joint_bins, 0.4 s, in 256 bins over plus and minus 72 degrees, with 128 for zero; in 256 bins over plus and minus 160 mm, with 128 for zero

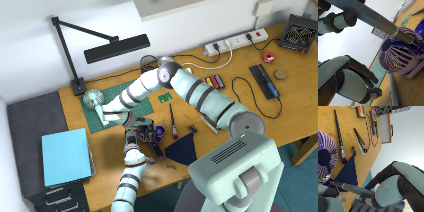R joints 90 39 -120 73 -88 118 -64, 380 -231 131, -48 30 -82, -65 -75 11, 2, tips 13 28 105, 14 49 106, 6 38 54. L joints 62 -2 -86 56 -4 -30 76, 478 -218 53, 42 -23 -88, -43 81 -41, 9, tips 12 -29 104, 17 -50 105, 4 -50 105. Torso joints 300. Camera 103 288 1460, 20 -44 -88, -91 -42 0

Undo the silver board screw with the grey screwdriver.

126 135 133 132 133 123 141 0 128 128 128 128 128 128 128 128 128 128 128 128 128 128 128 128 27 128 128 128 128 128 128 128 128 128 128
